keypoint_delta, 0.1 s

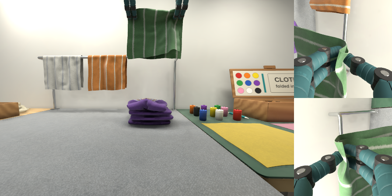R 129 -311 470, 1 59 81, -1 81 -59, 0, tips 0 -7 144, 12 8 145, -12 9 146. L -61 -311 472, 1 58 82, 0 -82 58, 0, tips 0 8 144, 12 -8 146, -12 -9 146. Base. Head 0 5. Camera 928, 0 9 100, 100 0 0

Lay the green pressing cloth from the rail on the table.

R499499483500507496500506495t500512494i500491496m500489496 L500499482500503499500510492t500487494i500511496m500512495 B500500500 E500500
